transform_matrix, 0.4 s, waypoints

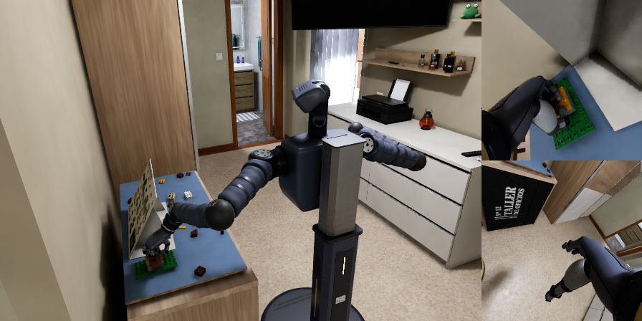R 388 -333 935, 0 0 -100, 86 50 0, 96, tips 15 -12 123, 21 106 124, 4 106 125, -13 107 122, -28 104 102. L 143 660 814, 0 0 -100, -5 -100 0, 7, tips 18 -32 107, 18 -63 108, 6 -45 63, -10 -43 56, -22 -42 51. Base. Camera -980 694 1681, 86 -31 -40, -36 -93 -5
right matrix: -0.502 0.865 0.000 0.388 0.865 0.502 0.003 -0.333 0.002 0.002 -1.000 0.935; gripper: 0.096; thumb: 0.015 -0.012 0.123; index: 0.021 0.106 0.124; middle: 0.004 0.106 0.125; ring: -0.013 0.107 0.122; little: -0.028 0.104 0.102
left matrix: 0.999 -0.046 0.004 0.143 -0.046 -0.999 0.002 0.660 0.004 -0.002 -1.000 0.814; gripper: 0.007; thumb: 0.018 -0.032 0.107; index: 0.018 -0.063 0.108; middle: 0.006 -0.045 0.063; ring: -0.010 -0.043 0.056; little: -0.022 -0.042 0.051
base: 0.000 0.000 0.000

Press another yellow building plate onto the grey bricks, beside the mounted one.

right matrix: -0.502 0.865 0.000 0.388 0.865 0.502 0.003 -0.333 0.002 0.002 -1.000 0.934
left matrix: 0.999 -0.046 0.004 0.143 -0.046 -0.999 0.002 0.660 0.004 -0.003 -1.000 0.810; gripper: 0.000; thumb: 0.018 -0.038 0.104; index: 0.019 -0.057 0.105; ring: -0.011 -0.043 0.056
